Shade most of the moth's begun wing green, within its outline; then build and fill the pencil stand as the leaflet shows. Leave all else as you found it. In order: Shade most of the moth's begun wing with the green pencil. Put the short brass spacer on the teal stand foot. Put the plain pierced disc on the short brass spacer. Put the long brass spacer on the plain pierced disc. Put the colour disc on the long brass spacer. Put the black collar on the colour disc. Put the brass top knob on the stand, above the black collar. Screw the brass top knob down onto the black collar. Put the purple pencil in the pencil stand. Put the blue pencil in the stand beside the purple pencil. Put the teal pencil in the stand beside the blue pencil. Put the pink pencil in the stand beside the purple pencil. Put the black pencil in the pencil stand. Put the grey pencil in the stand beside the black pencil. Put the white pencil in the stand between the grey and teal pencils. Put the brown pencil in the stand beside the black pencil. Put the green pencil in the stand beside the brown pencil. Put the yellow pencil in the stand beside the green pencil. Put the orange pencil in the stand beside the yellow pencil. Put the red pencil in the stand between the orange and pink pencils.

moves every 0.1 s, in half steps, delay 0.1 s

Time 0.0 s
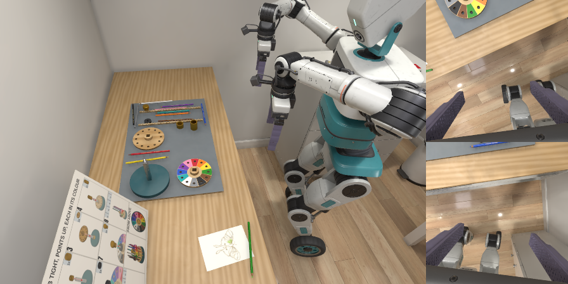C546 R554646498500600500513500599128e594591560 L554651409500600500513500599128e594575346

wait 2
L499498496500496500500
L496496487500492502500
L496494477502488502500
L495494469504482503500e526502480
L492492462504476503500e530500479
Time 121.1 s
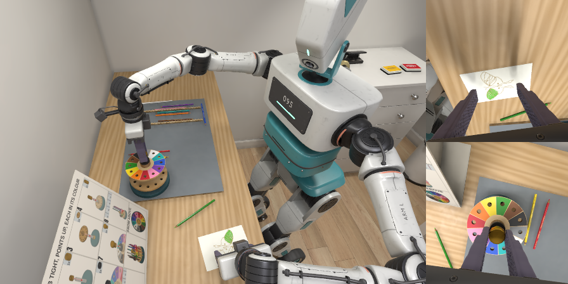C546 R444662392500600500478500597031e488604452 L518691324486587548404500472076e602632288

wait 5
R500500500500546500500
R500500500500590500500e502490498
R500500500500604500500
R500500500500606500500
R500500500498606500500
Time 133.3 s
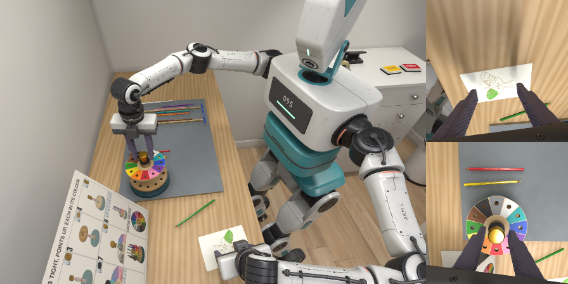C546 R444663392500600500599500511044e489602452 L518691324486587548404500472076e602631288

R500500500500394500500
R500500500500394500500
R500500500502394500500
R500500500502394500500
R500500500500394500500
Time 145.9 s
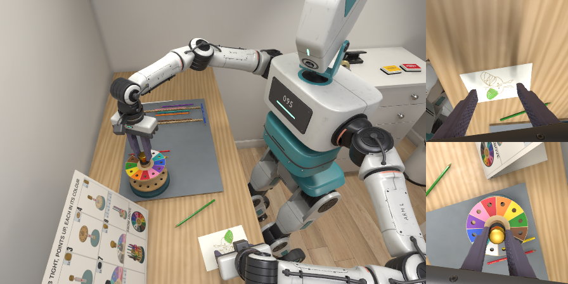C546 R444663392500600500404500529039e490598451 L518691324486587548404500472076e602631288

hold
R500500502500478500500
R500500502500440500500
R500500500500412500500
R500500500500402500500
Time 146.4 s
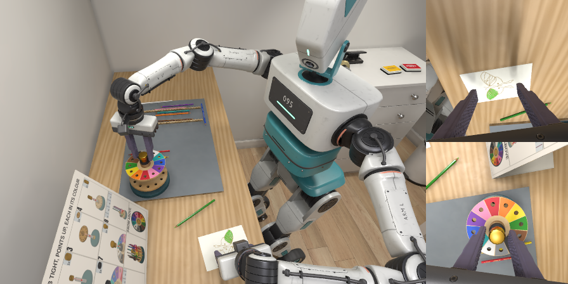C546 R444663392500600500400500508044e490598451 L518691324486587548404500472076e602631288

R500502500500402500500
R500502500500402500500
R500500500500402502500
R500498500500402500500
R500500500502402500500
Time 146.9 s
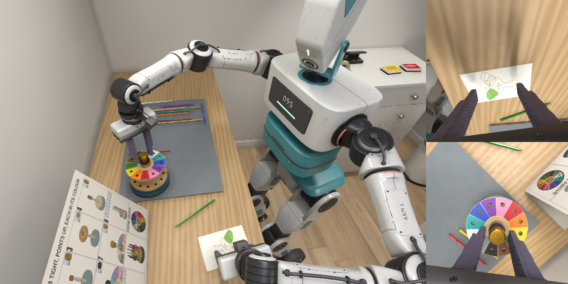C546 R444663392500600500434500425044e489600452 L518691324486587548404500472076e602631288

R500500500500402500500
R500500500500402500500e501498504
R500500502500402500500
R500500498500400500500
R500500500500402500500
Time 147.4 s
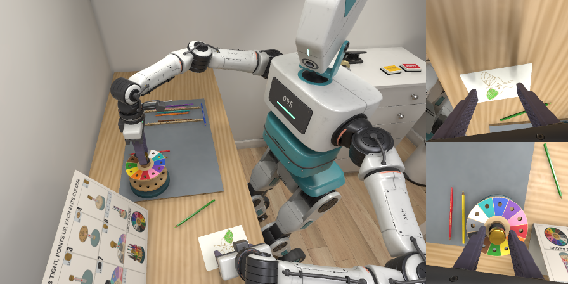C546 R444663392500600500521500402044e489600452 L518691324486587548404500472076e602632288

R500502500500424502500
R500500500500464500500
hold
R500500498500500500500
R500500500500500500460
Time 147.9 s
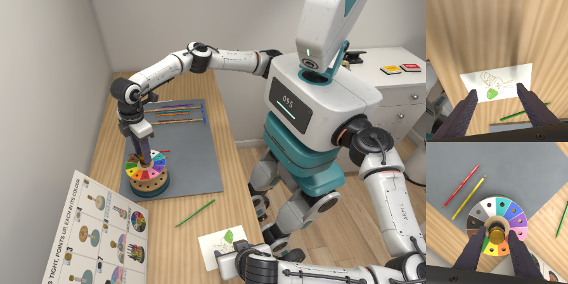C546 R444663392500600500568500427044e489601452 L518691324486587548404500472076e602632288

R500500502500500500460
R500500500500500500460
hold
hold
R500500500500500500469
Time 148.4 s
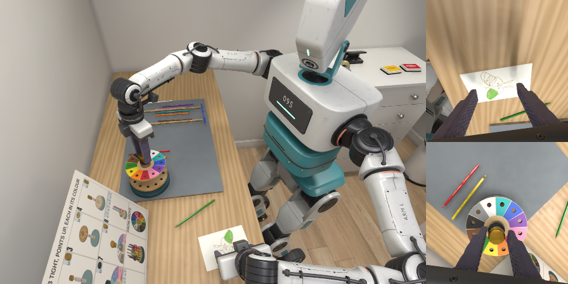C546 R444663392500600500568500427031e489601452 L518691324486587548404500472076e602632288

hold
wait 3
R500500500500542500500
R500500500500584500500
R500500500500598500500
R500500500500598500500
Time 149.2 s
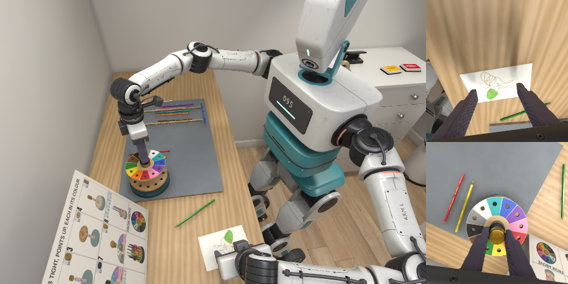C546 R444663392500600500535500406031e489601452 L518691324486587548404500472076e602632288

R500500500498600500500
R500500500498596500500
R500500500498572500500
R500500500500548500500
R500500500500496500500
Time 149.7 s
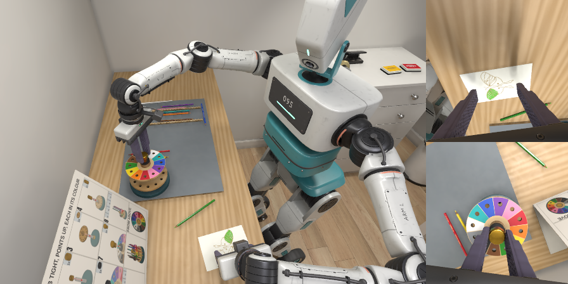C546 R444663392500600500458500409031e489600452 L518691324486587548404500472076e602632288

hold
hold
hold
hold
R500500500500498500513 L497496506
L493492515
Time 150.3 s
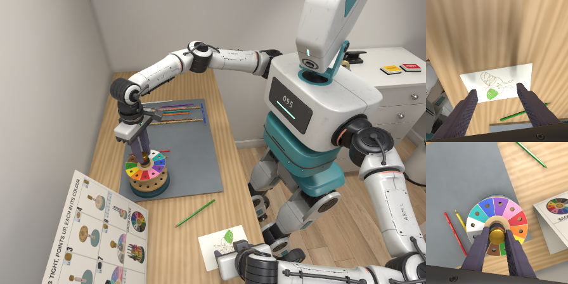C546 R444663392500600500463500407031e489600452 L518691324486587548404500472076e602632288

L487484528
R500498500 L483478542
R500488500 L477472555
R500474500 L473466562
R500456500 L476468559
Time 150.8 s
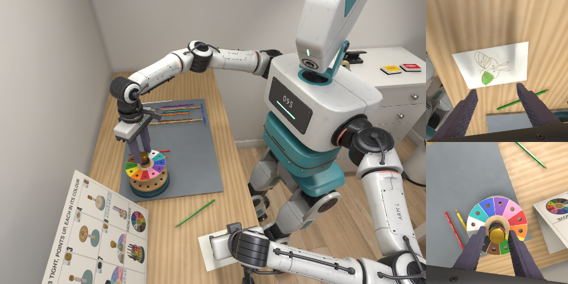C546 R444662392500600500463500407044e490600451 L513685335486587548404500472076e597632289

R502444500 L480474547
R500440500 L487482532
R500444500 L493490519
R500458500 L496496510
R500474500
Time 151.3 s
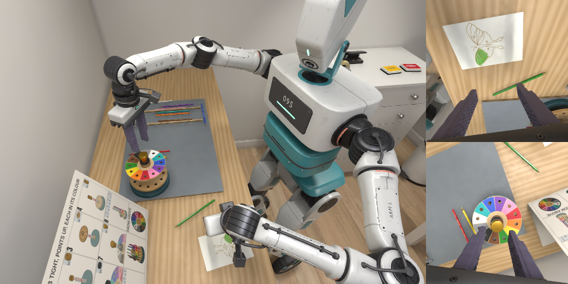C546 R444647392500600500463500407044e493595448 L509680345486587548404500472076e590631290

R500488500
hold
hold
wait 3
B500500504
B500500512
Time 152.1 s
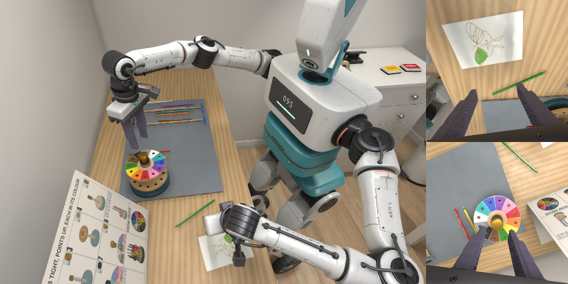C546 R444644392500600500463500407044e494593446 L509680345486587548404500472076e590631290

B500500520
R502500498 L500500498 B500500528
R500500498 B500500536
R500500498 B500500543
B500500550
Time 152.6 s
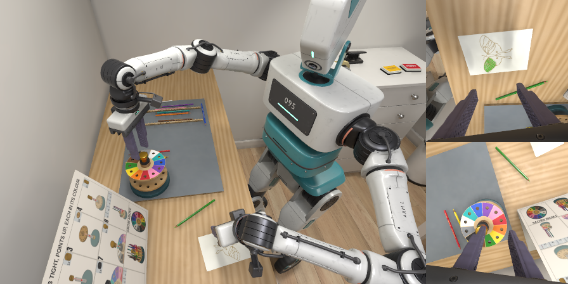C546 R447645379500600500472500404044e493593437 L516680337482587547407500464076e601631290

R500500498 L502500498 B500500556
B500500562
B500500567
B500500571
R500500498 B500500575
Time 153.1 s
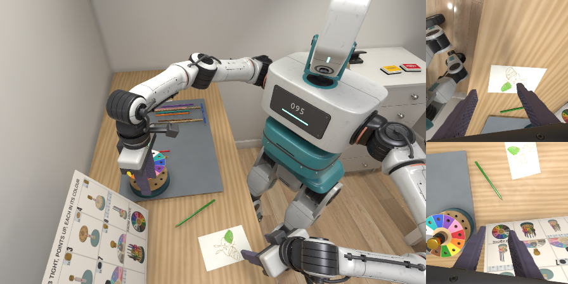C546 R462645347500600500493500400044e493594413 L538680322472587541417500444076e631631295

B500500578
B500500580
B500500581
B500500582
B500500582
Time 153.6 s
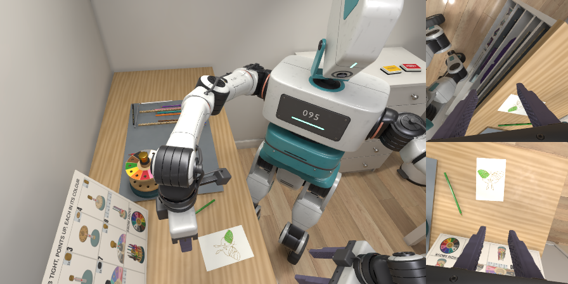C546 R491645311500600501523500403044e502594383 L571680309461587531437500422076e668631311

B500500580
B500500577
B500500574
B500500571
B500500567
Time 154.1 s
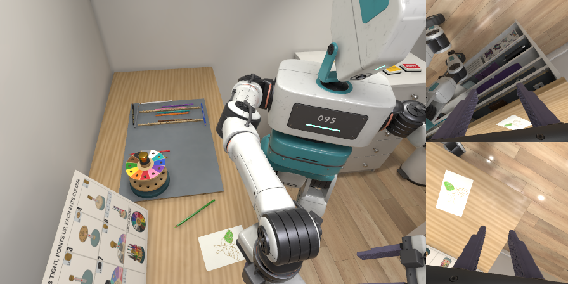C546 R530645284500600501551501414044e519594357 L607680307453587518463499407076e699631338

B500500561
B500500555
B500500549
R498500502 B500500542
L498500500 B500500535
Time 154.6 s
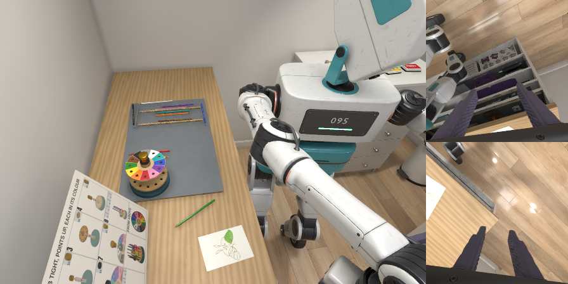C546 R563645273500600500569501428044e536594341 L633680313450586507485500401076e716631364

B500500527
B500500519
B500500511
R496500499 L498498500 B498500504
B491500500
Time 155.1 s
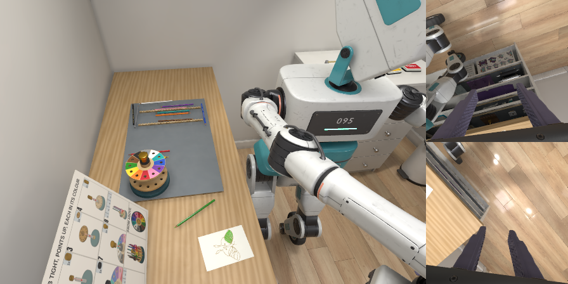C546 R578645271500600500576500435044e543593336 L643680316450586502495500400076e721631375

B479500499
B465500500
B454500501
B446500501
B441500500
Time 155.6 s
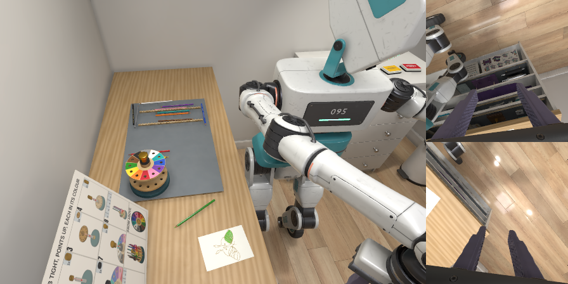C546 R576645285500600500576500435044e542593350 L642679330450587503495500400076e720631389

L500500500 B438500500
B437500500
B439500500
B445500500
B452500501
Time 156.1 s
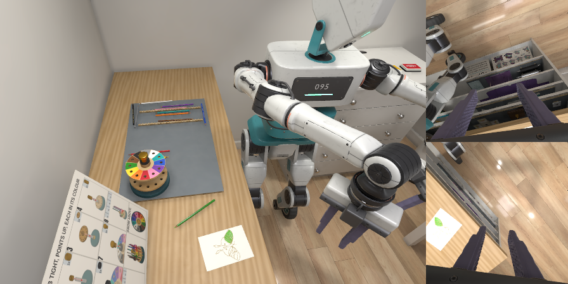C546 R574644319500600500576500435044e540593383 L640679364450587502495500400076e718631422

B461500501
B472500500
B485500500
B496500498
B502500492
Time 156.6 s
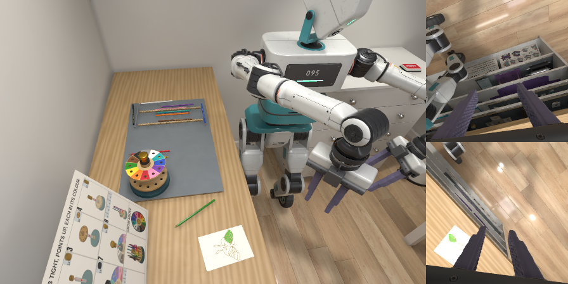C546 R573644338500600500576500435044e538593402 L639679384450587502495499400076e717631442

B503500482
B502500472
B501500463
R498500500 L498500500 B502500454
R498500500 B503500446
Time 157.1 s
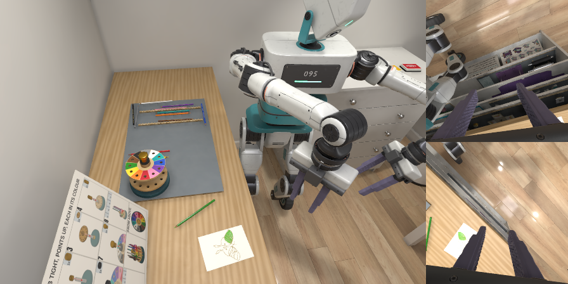C546 R563645338500600500572500430044e531593406 L632679379450587506488500401076e712631431

B503499439
R498500502 L498500500 B504499433
B504500428
B505500425
B505500422
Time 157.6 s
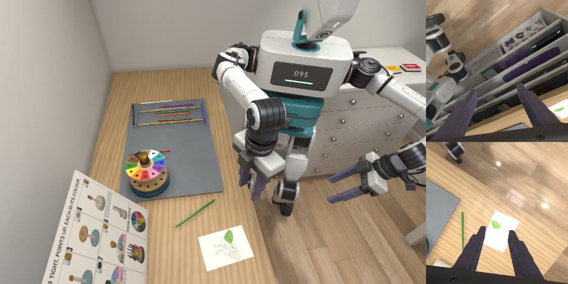C546 R524645348500600500551500414044e512593421 L601679371453587518463500407076e694631401

B505500421
B505499421
B505499422
B504500424
B504500428
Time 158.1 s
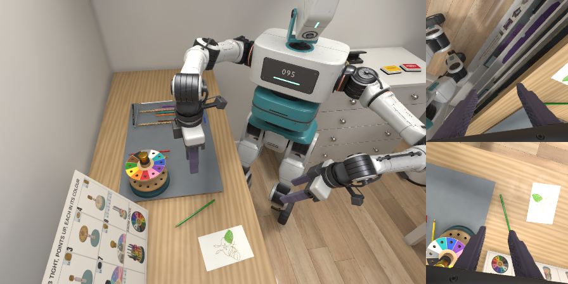C546 R484645372500600500524500403044e494593445 L565679370461587531437500422076e662631372

B504500434
B504500440
B503500447
B503500454
B503500463
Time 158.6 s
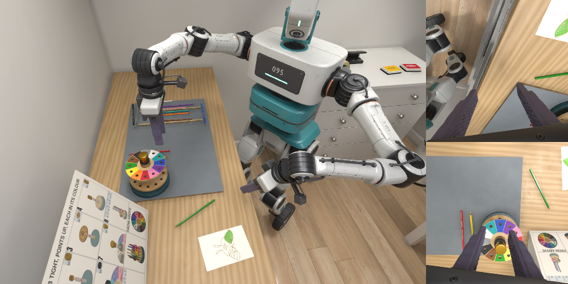C546 R460645397500600500501500400044e485593468 L538679377469587539421500438076e631631356

R500500498 B502500472
L502500498 B501500482
R502500498 B500500492
R502500498 L502500498
hold
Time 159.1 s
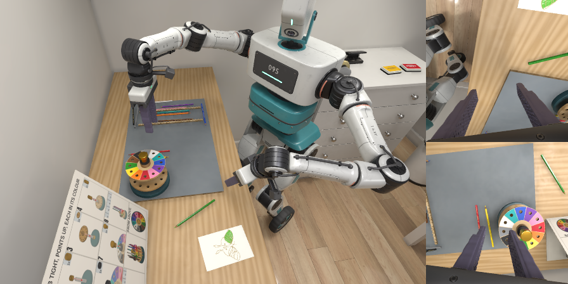C546 R451645411500600500490500401044e484593477 L526679383474587542415500447076e618631352

hold
hold
R499502504500496500475
R499504508500490500500
R497508518500484502500
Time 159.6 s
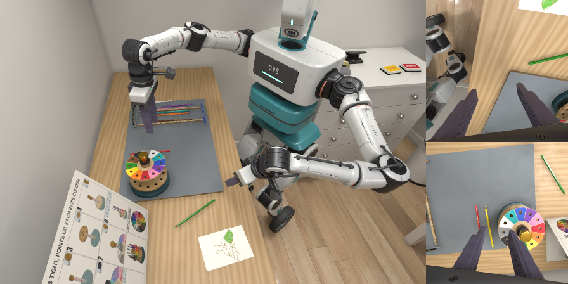C546 R451645411500600500491500400044e484593477 L526679383473587542415500447076e618631352

R496512526500476502500
R493514531498468502500
R492516535498466502500
R492518537499464504500
R492518537499462504500
